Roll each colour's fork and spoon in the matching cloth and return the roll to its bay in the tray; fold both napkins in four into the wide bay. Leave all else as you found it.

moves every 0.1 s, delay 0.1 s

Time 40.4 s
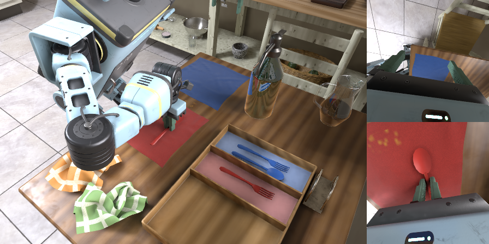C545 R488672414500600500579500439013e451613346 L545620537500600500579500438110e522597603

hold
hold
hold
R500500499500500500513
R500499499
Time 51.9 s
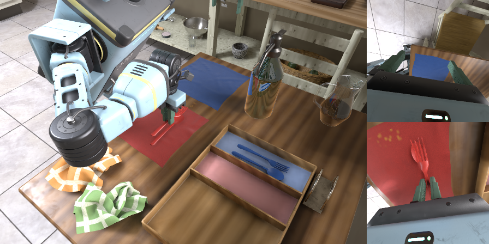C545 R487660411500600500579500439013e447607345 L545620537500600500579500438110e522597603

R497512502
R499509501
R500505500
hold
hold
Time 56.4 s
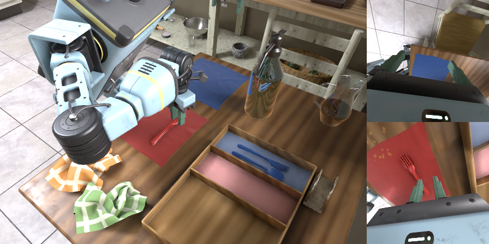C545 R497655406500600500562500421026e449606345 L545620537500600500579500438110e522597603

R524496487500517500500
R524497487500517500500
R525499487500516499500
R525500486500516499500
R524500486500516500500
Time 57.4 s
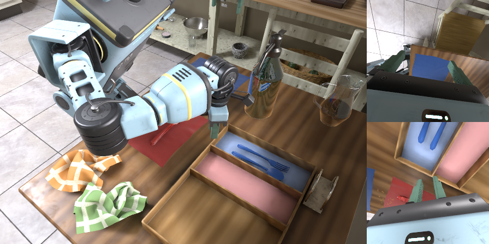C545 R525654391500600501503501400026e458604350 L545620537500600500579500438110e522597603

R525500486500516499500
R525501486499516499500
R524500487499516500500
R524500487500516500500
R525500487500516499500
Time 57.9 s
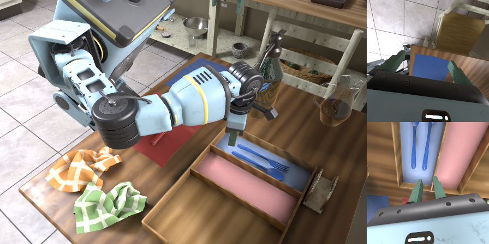C545 R538654384500600500472500404026e466604354 L545620537500600500579500438110e522597603

R525500486499516499500e516497512
R524500486499516500500e515497513
R523502487500516500500e516498514
R520507489500514499500
R515512491500508499500
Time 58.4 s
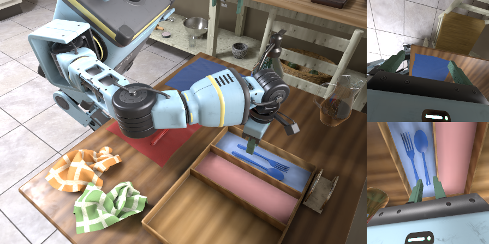C545 R552654376500600501444500417026e475604361 L545620537500600500579500438110e522596603

R509516494
R505514497499500500500
R502510498
R501505499
hold
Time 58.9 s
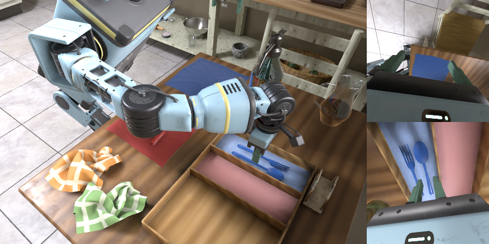C545 R556661374500600500441500420026e479607365 L545620537500600500578500438110e522596603

hold
hold
R500500500
R500502500
R500504500
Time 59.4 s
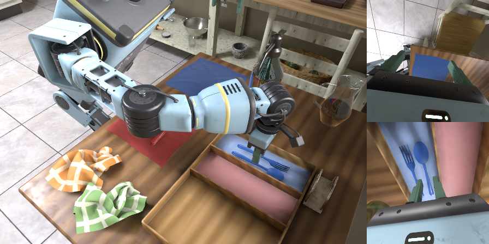C545 R556661374500600500441500419026e479607365 L545620537500600500579500438110e522596603

R500505501
R500506501
R501508501
R501509501
R500510501
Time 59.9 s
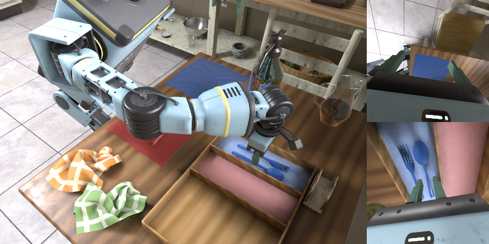C545 R556665374500600500441500419026e479609365 L545620537500600500579500438110e522596603

R499510500
R500509500
R500507500
R500505500
R500504500
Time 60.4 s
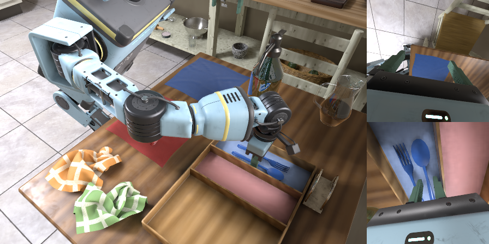C545 R556670374500600500441500419026e479611365 L545620537500600500579500438110e522596603

hold
R500501500
hold
hold
R500500500500500500496
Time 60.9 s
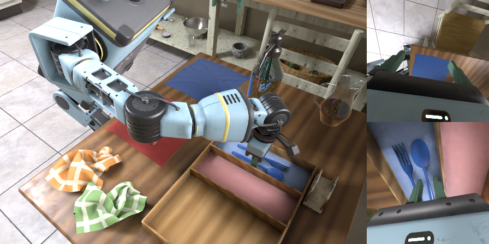C545 R556670374500600500441500419026e479612365 L545620537500600500579500438110e522596603

hold
R500500500500500500496
hold
R500500500500500500496
hold
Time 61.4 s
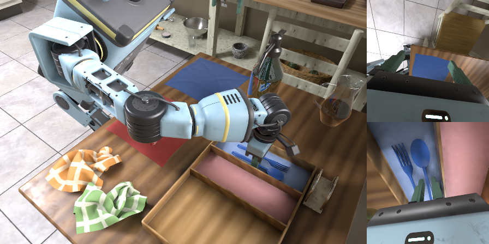C545 R556670374500600500441500419014e479612365 L545620537500600500579500438110e522596603

R500500500500500500496
hold
R500500500500500500497
R500500500500500500497
R500500500500500500497
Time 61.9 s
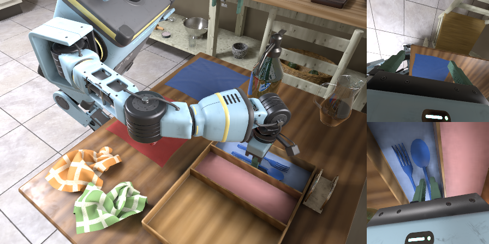C545 R556670374500600500441500419013e479612365 L545620537500600500579500438110e522596603

R500500500500500500506
hold
hold
hold
hold
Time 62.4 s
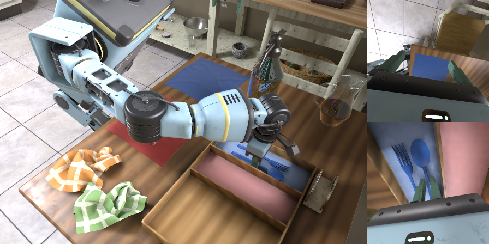C545 R556670374500600500441500419013e479612365 L545620537500600500579500438110e522596603

hold
hold
R500497500
R500492500
R500485500
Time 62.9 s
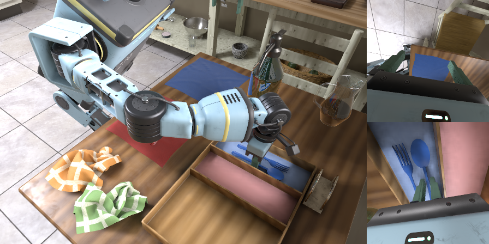C545 R556669374500600500441500419013e479612365 L545620537500600500579500438110e522596603

R499480500
R498474500
R495472502e495484496
R488478508501496500500e490487491
R480486514501491500500e486492487
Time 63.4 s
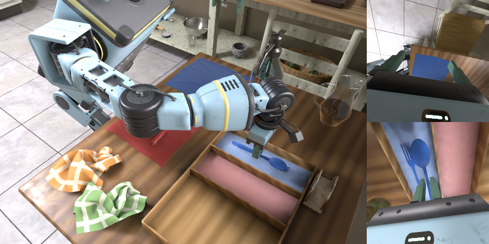C545 R554657375501600500441500419013e478606364 L545620537500600500578500438110e522597603

R473493518500488501500
R469498521500488501500
R469501522501488500500
R469500523501487500500
R468500523500487501500e483498489
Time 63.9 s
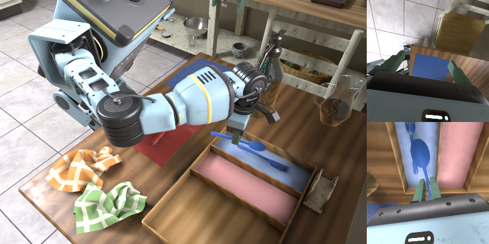C545 R538654386501600500461500408013e468604356 L545620537500600500579500438110e522597603

R468501522500487501500e487497492
R469500522500487501500
R469500522501487501500
R470500523501488500500
R472500524500488500500
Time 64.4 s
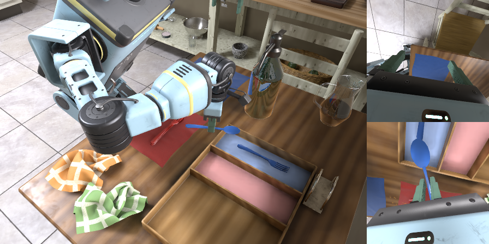C545 R521654398500600500485500401013e460604351 L545620537500600500579500438110e522596603

R479500528500486501500
R487500531501485501500e511498506
R493500534501484500500e517497510
R496500535500484500500e522497514
R498500536500484500500e524499516
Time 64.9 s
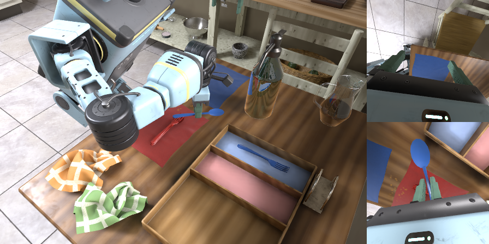C545 R512654415500600500513500401013e463604353 L545620537500600500579500438110e522597603

R498500536500484500500e525497519
R499500536500484500500
R500500536500484500500
R504501535501485500500
R509501534501487500500
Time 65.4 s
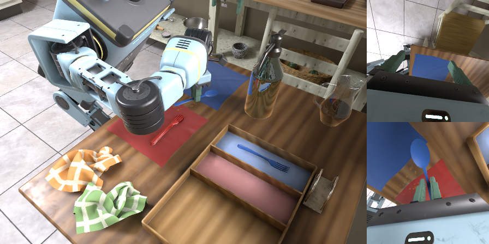C545 R511654435500600500543500410013e477603363 L545620537500600500579500438110e522596603

R515502534500489500500
R519503533500489500500
R521503533500489500500
R521502533500489500500e520498532
R520502532500489499500
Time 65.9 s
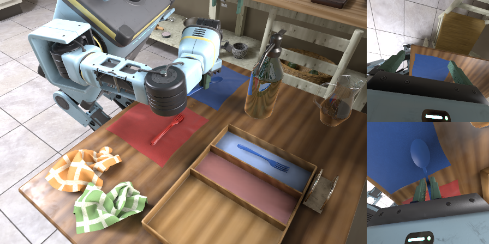C545 R520656453499600500562500421013e491604380 L545620537500600500579500438110e522596603

R520503532500489499500
R520503532500490500500
R520504532501490500500
R517508527501491499500
R513513520500492499500
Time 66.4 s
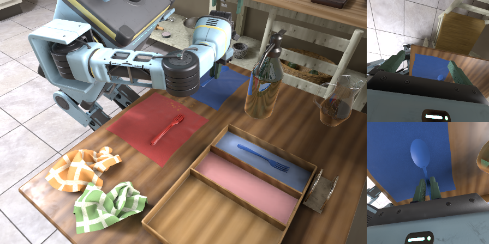C545 R531658471499600500576501435013e499605399 L545620537500600500579500438110e522597603

R508516512
R504517506e501506505
R501514501
R500509500
hold
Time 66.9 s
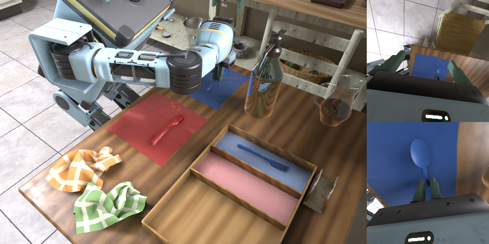C545 R534666476500600500580500439013e501609406 L545620537500600500578500438110e522597603

R500501500
hold
hold
hold
hold
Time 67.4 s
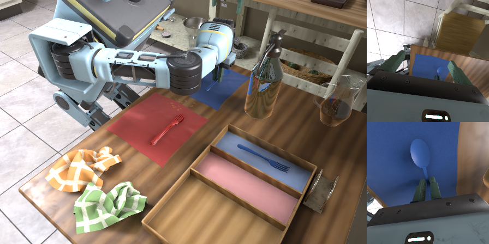C545 R534666476500600500580500439013e501609406 L545620537500600500579500438110e522597603

R500501500
R500503500
R500504500
R500504500
R500505500
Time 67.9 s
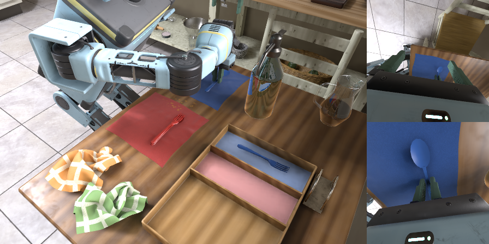C545 R534667476500600500580500439013e501610406 L545620537500600500579500438110e522597603

R500505500
R500505500
R500505500
R499505500
R499505500
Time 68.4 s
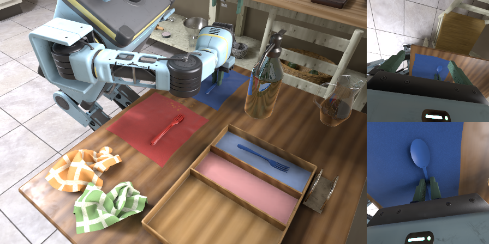C545 R534670476500600500580500439013e501612406 L545620537500600500579500438110e522597603

R500505500
R500505500
R500500500
hold
hold
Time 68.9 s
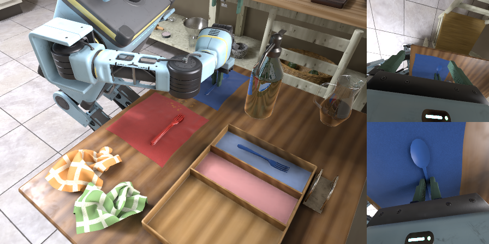C545 R534671476500600500580500439013e501612406 L545620537500600500579500438110e522597603

hold
hold
hold
R500500500500500500513
hold
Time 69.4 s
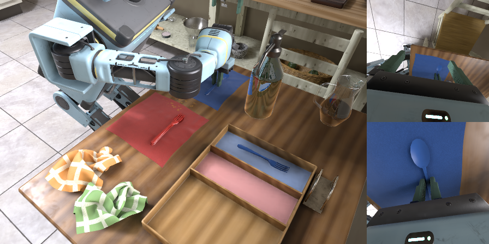C545 R534671476500600500580500439014e501612406 L545620537500600500579500438110e522597603

R500499500
hold
hold
hold
hold
